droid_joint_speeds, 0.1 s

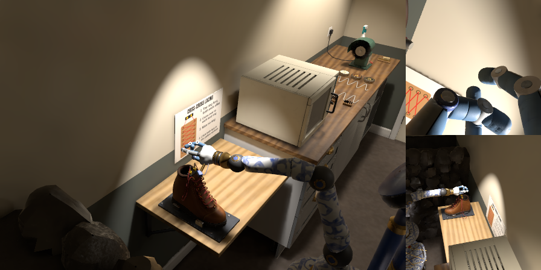R joints 15 19 22 85 61 -11 -66, 771 4 1122, 99 -4 -14, 14 -1 99, 23, tips 0 28 103, 13 8 147, -13 8 147. Torso joints 327. Base. Camera 128 1117 2038, 38 -75 -54, -88 -48 5

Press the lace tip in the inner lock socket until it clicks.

[-0.07, 0.10, -0.08, -0.14, 0.10, 0.03, -0.12, 0.84, 0.000, 0.000, 0.000, 0.000, 0.000, 0.000, 0.000, 0.000, 0.000, -0.001, 0.000, 0.000, 0.00]
